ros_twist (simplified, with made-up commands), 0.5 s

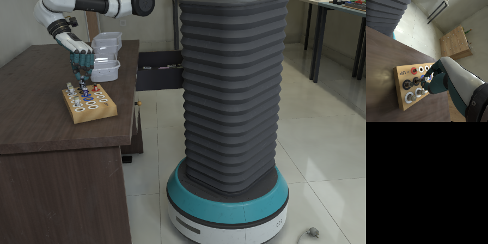R 559 -168 816, 18 9 -98, -40 92 1, 3, tips 17 35 124, 16 60 125, 7 44 66, -10 42 58, -21 40 53. Base. Camera 1106 797 1141, -65 -63 -42, -68 73 -3

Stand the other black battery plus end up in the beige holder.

twist: {linear: {x: 0.001, y: 0.000, z: -0.005}, angular: {x: 0.00, y: 0.00, z: 0.00}}
gripper: {position: 0.000}
thumb: {thumb_x: 0.000, thumb_y: 0.000, thumb_z: 0.000}
index: {index_x: 0.000, index_y: 0.000, index_z: 0.000}
middle: {middle_x: 0.000, middle_y: 0.000, middle_z: 0.000}
ring: {ring_x: 0.000, ring_y: 0.000, ring_z: 0.000}
little: {little_x: 0.000, little_y: 0.000, little_z: 0.000}
cmd_vel: {linear: {x: 0.000, y: 0.000}, angular: {z: 0.000}}
